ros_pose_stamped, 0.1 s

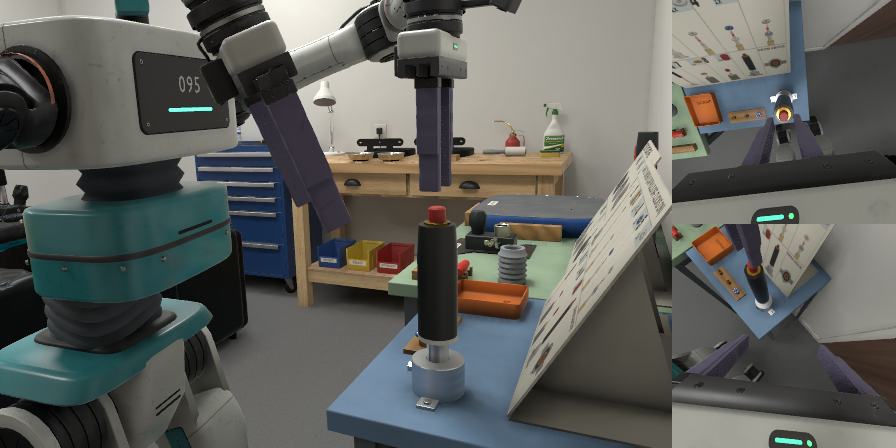R 379 -146 1079, 31 21 -93, 56 -83 0, 128. L 468 25 1079, 0 0 -100, -11 -99 0, 36. Base. Camera 580 -641 1167, -34 92 -20, 94 33 -4
right_pose: {position: {x: 0.3792, y: -0.1460, z: 1.0785}, orientation: {x: -0.939, y: -0.286, z: -0.181, w: 0.057}}
right_gripper: {position: 0.1280}
left_pose: {position: {x: 0.4678, y: 0.0250, z: 1.0794}, orientation: {x: 0.998, y: -0.058, z: 0.001, w: 0.001}}
left_gripper: {position: 0.0362}
base: {forward: 0.0000, left: 0.0000, turn_left: 0.000}

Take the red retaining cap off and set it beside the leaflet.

right_pose: {position: {x: 0.3793, y: -0.1461, z: 1.0786}, orientation: {x: -0.940, y: -0.285, z: -0.180, w: 0.057}}
left_pose: {position: {x: 0.4682, y: 0.0246, z: 1.0744}, orientation: {x: 0.998, y: -0.058, z: 0.001, w: 0.001}}
base: {forward: -0.0001, left: 0.0000, turn_left: 0.000}
